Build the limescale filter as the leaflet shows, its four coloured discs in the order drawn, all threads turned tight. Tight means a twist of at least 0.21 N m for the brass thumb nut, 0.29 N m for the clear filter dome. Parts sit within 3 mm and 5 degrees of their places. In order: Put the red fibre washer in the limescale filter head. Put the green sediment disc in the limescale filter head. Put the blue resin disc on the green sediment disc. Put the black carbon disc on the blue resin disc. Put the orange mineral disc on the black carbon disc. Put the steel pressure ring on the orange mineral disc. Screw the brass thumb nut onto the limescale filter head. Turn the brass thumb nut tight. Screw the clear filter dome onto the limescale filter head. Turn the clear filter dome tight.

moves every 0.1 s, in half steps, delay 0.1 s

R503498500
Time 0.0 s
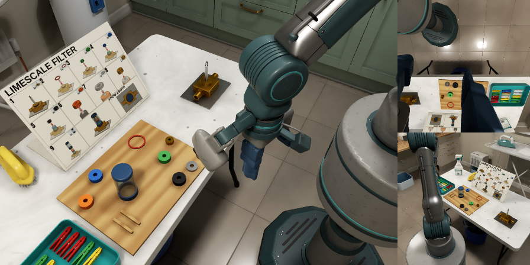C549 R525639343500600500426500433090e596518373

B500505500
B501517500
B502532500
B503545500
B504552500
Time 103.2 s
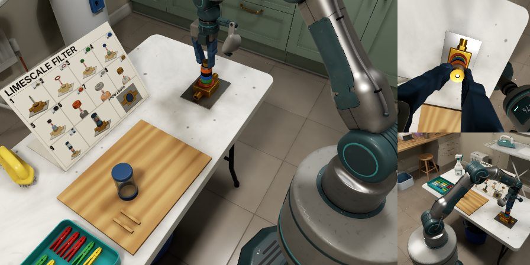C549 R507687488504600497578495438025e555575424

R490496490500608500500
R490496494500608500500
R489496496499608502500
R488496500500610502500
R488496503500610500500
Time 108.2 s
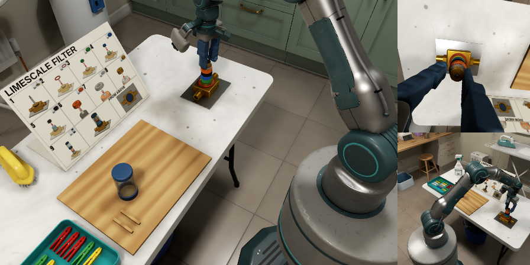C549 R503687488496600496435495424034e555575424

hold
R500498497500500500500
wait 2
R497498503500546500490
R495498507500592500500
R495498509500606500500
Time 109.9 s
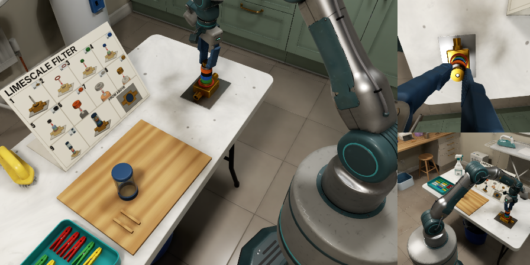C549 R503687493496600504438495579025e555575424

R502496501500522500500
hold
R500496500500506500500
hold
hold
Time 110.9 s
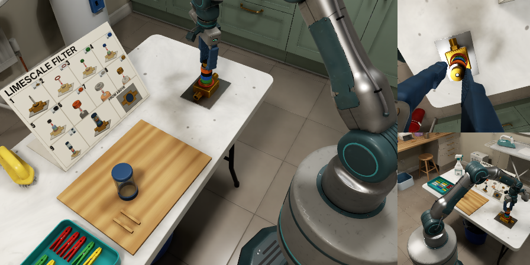C549 R503687494497600505455495589035e555575424

hold
hold
R498480499
R495460496500496500500
R486448469500480500500
R475450437498458499539
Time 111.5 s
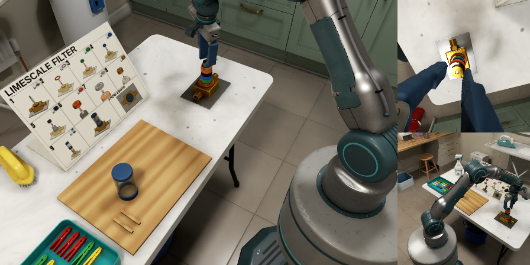C549 R502681493497600505452494588035e555574423

R464462412500432500500
R456480397500412500500
R452492387499406499500
R449496381499406498500
R449496378497404499500
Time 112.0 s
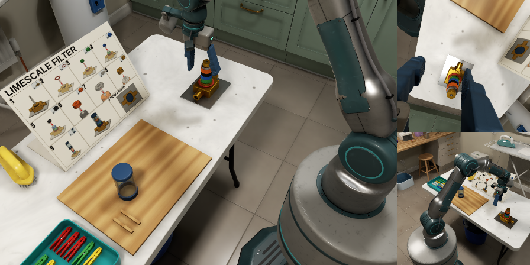C549 R491675467496600502406496533074e554565409

R451496379498404499500
R452496380498406498500
R450496380498406500500
R449496381498404499500
R450496381498404499500
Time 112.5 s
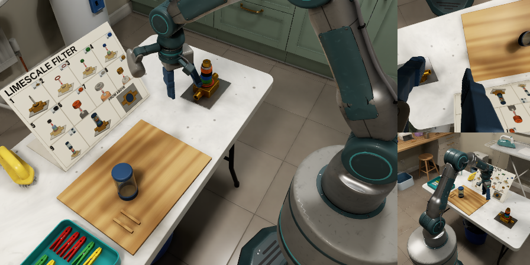C549 R479674437498600500411498454074e550561394

R452496379498406499500
R453496381500406500500
R452496382498406501500
R449496382498406501500
R450498383498404500500
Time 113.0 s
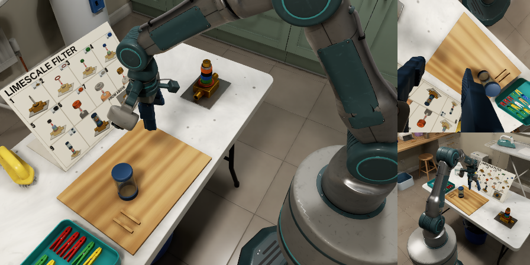C549 R464674401500600500492500400074e544561381

R452500386500406500500
R458506398500412502500
R464514415497422501500
R478524443497452501500
R488528467
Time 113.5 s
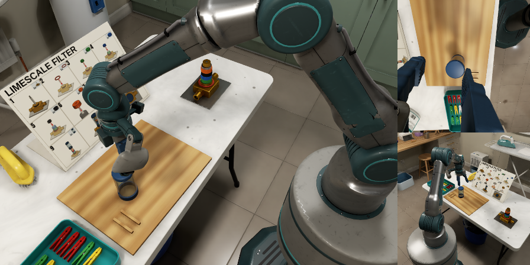C549 R452676373500600501567500425074e536565369

R498516487
R500502497
hold
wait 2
R503498500
R504498501
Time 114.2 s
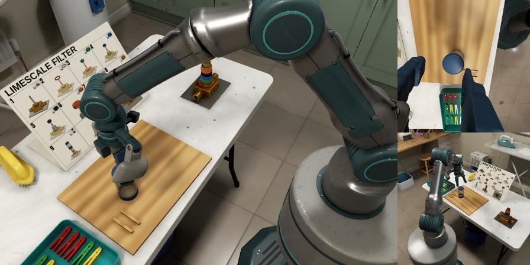C549 R451680371500600500568500427074e533567367

hold
hold
hold
R504518501
R506540500
R506554500
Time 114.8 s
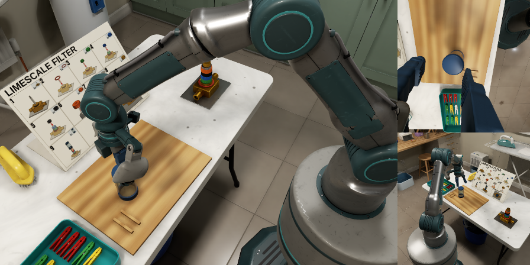C549 R451681371500600500568500427074e532567367

R503554500
R501544501
R500530503
R501512501
hold
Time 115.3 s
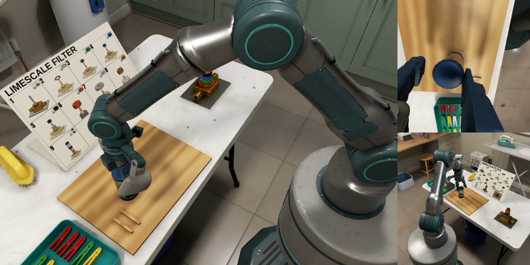C549 R451695371500600500568500427074e527572368

hold
R503498500500500500477
hold
hold
hold
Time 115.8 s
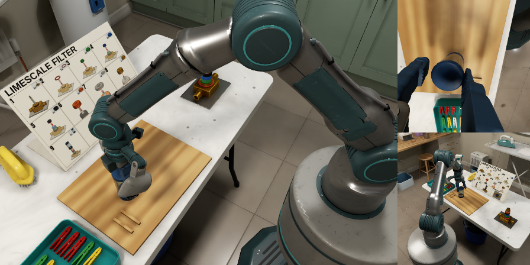C549 R451695371500600500568500427058e527573368

hold
R503496500500500500492
hold
hold
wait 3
R500494500
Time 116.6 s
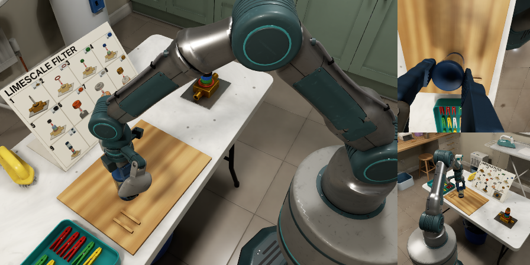C549 R451695371500600500568500427057e527573368

hold
R503496500
hold
hold
R503478500
R506456508501498501500
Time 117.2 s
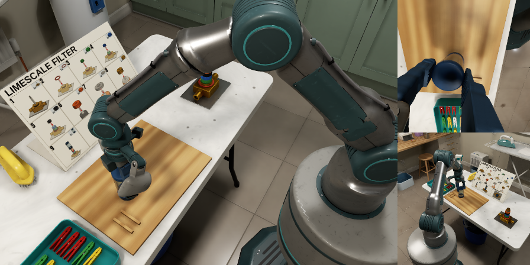C549 R451695371501600500568499427057e527573368

R521438536501490501500
R536430567500482500500
R549440593499474499500
R557458605500470500500
R558468610500468500500
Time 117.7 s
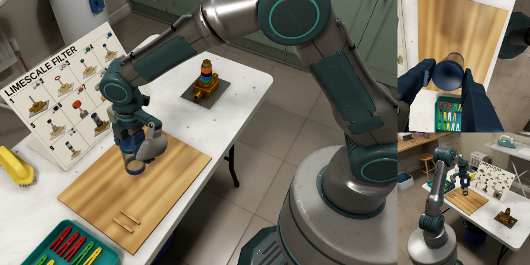C549 R459680388500600499579500439057e537564373

R559470610502468499500
R558470612502468499500
R558470612502468499500
R558470612502468499500
R559470612503468501500
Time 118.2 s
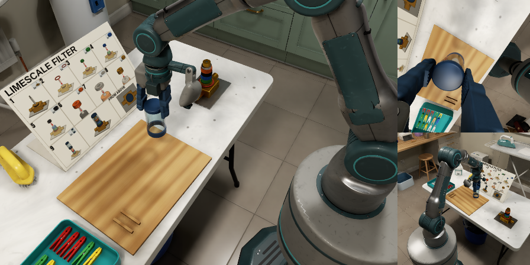C549 R473673415500600499593500463057e548559385

R559470613502470499500
R559470613502470499500
R558470613502468500500
R557470613504468499500
R559472614502468500500
